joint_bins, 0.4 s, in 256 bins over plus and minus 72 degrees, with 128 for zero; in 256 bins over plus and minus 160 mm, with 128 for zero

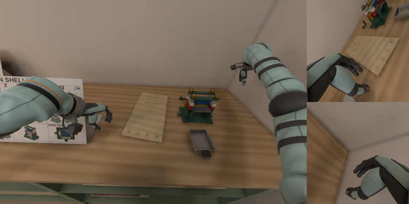R joints 83 72 -41 36 70 -92 40, 575 -688 206, -22 -26 -94, 76 -65 0, 36, tips 12 15 104, 20 64 106, 6 64 106. L joints 74 56 -40 124 101 -99 69, 458 80 163, 0 0 -100, -76 65 0, 30, tips 12 -18 105, 20 -61 105, 5 -61 105. Torso joints 204. Base. Camera 172 -30 477, 75 -21 -63, -24 -97 4

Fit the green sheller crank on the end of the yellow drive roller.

128 128 128 128 128 128 128 114 128 128 128 128 128 128 128 128 128 128 128 128 129 128 128 129 94 128 128 128 128 128 128 128 128 128 128 138 189 142
